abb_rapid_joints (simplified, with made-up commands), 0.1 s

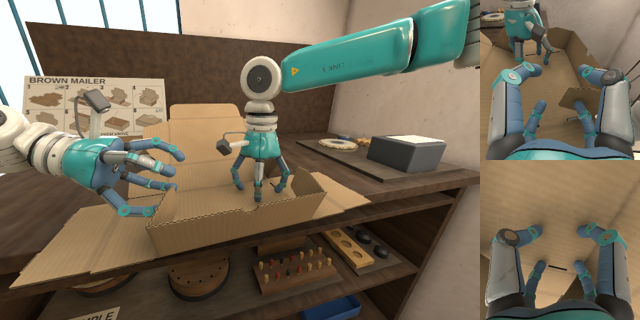R joints 87 31 -82 81 -92 79 -99, 502 -76 15, 1 0 -100, 97 -22 1, 66, tips 0 -40 123, 39 0 123, 0 40 124, -40 0 123. L joints 34 49 -37 110 -68 48 -102, 416 84 81, 2 -95 -32, -70 -24 68, 66, tips 0 40 123, 40 0 124, 0 -39 123, -40 0 123. Torso joints 333. Base. Head -5 21. Camera 169 -7 203, 93 -7 -35, -8 -100 0
T_ROB_R: MoveAbsJ [86.9,31.0,-82.4,81.2,-91.9,78.8,-99.5], v10, fine, tool0;
T_ROB_R: g_MoveTo 65.9;
T_ROB_R: Set_thumb [0.0,-39.6,123.3];
T_ROB_R: Set_index [38.7,0.0,123.1];
T_ROB_R: Set_middle [0.0,39.7,123.5];
T_ROB_R: Set_ring [-40.4,0.0,123.2];
T_ROB_L: MoveAbsJ [34.1,49.0,-36.6,109.9,-68.1,47.8,-102.3], v10, fine, tool0;
T_ROB_L: g_MoveTo 65.6;
T_ROB_L: Set_thumb [0.0,39.8,123.2];
T_ROB_L: Set_index [40.4,0.0,123.5];
T_ROB_L: Set_middle [0.0,-39.2,123.1];
T_ROB_L: Set_ring [-40.5,0.0,123.2];
Set_torso [333.3];
Set_base [0.0,0.0,0.0];
Set_head [-4.6,20.5];

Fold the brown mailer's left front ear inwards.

T_ROB_R: MoveAbsJ [85.8,30.3,-83.2,80.4,-92.6,77.8,-99.7], v80, fine, tool0;
T_ROB_R: g_MoveTo 66.3;
T_ROB_R: Set_thumb [0.0,-40.1,122.9];
T_ROB_R: Set_index [44.2,0.0,124.5];
T_ROB_R: Set_middle [0.0,39.7,122.5];
T_ROB_R: Set_ring [-37.0,0.0,124.2];
T_ROB_L: MoveAbsJ [36.4,45.8,-41.2,110.8,-74.1,44.2,-97.4], v300, fine, tool0;
T_ROB_L: g_MoveTo 65.4;
T_ROB_L: Set_thumb [0.0,39.8,122.5];
T_ROB_L: Set_index [40.4,0.0,123.7];
T_ROB_L: Set_middle [0.0,-39.5,123.1];
T_ROB_L: Set_ring [-38.4,0.0,123.1];
